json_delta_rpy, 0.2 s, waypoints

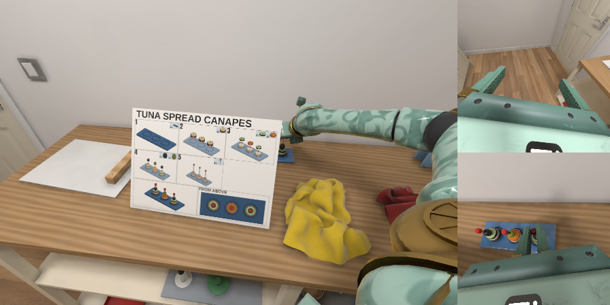R 514 -630 98, 60 -36 -71, -50 -87 1, 12. L 281 573 324, 82 39 -43, 37 -92 -12, 110. Base. Head -38 38. Camera 124 -54 535, 62 -49 -61, -62 -78 0

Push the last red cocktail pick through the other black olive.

{"right": {"position": {"x": 0.0, "y": 0.0, "z": -12.0}, "rotation": {"roll": 0.3, "pitch": 0.2, "yaw": -0.3}, "grip": 0.08}, "left": {"position": {"x": -0.1, "y": 0.0, "z": -0.2}}, "base": {"forward": -0.3, "left": -0.3, "turn_left": 0.0}}
